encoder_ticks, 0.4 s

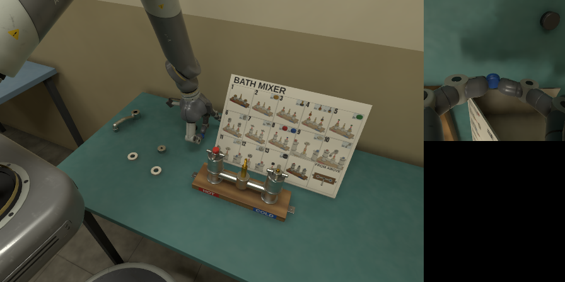R joints 3 54 6 102 -43 26 22, 622 -21 53, 10 -15 -98, 99 11 8, 11, tips 0 -20 158, 30 99 175, 0 15 160, -30 106 172. Torso joints 907. Camera 72 -367 661, 62 34 -70, 49 -87 1
2080,2666,2117,3203,1556,2349,2293,11,0,-20,158,30,99,175,0,15,160,-30,106,172,907

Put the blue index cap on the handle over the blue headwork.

2048,2530,2101,3384,1549,2314,2381,0,0,-15,156,30,100,175,0,7,157,-30,108,169,908
